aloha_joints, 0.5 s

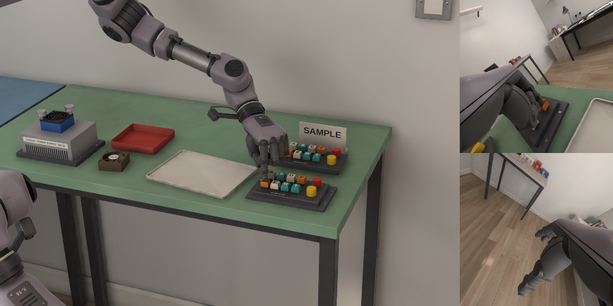R joints 21 22 82 23 -67 -3, 592 -425 190, 0 0 -100, 100 0 0, 96, tips 15 -12 123, 26 105 124, 5 106 125, -16 106 122, -40 102 103. L joints -11 35 85 91 -36 -65, 425 385 48, 28 -23 -93, -82 45 -35, 0, tips 21 -44 81, 20 -47 124, 5 -43 75, -11 -40 66, -27 -38 59. Torso joints 732. Base. Camera 1190 -923 860, -49 75 -45, 84 54 -3
[-0.191, 0.618, 1.490, 1.591, -0.634, -1.142, 0.00, 0.021, -0.044, 0.081, 0.020, -0.047, 0.124, 0.005, -0.043, 0.075, -0.011, -0.040, 0.066, -0.027, -0.038, 0.059, 0.375, 0.380, 1.436, 0.398, -1.175, -0.054, 1.00, 0.015, -0.012, 0.123, 0.026, 0.105, 0.124, 0.005, 0.106, 0.125, -0.016, 0.106, 0.122, -0.040, 0.102, 0.103, 0.732, 0.000, 0.000, 0.000]

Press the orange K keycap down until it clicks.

[-0.179, 0.604, 1.420, 1.652, -0.645, -1.238, 0.00, 0.021, -0.044, 0.081, 0.020, -0.048, 0.125, 0.005, -0.043, 0.075, -0.011, -0.040, 0.067, -0.027, -0.038, 0.060, 0.372, 0.383, 1.440, 0.399, -1.176, -0.053, 1.00, 0.015, -0.012, 0.123, 0.026, 0.105, 0.124, 0.005, 0.106, 0.125, -0.016, 0.106, 0.122, -0.040, 0.102, 0.103, 0.732, 0.000, 0.000, 0.000]
